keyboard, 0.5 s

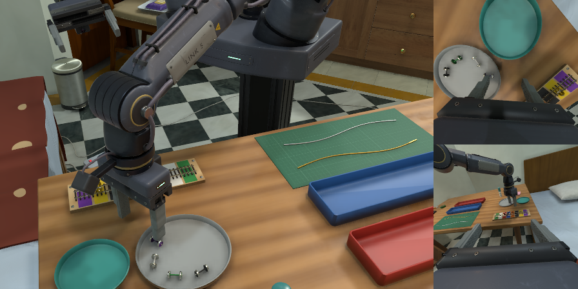R -274 333 852, 45 28 -85, -89 13 -43, 110. L -122 496 473, 0 100 0, -80 0 60, 70. Camera 523, 0 59 81, 100 0 0

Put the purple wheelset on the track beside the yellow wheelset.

L> d1 f5 w2
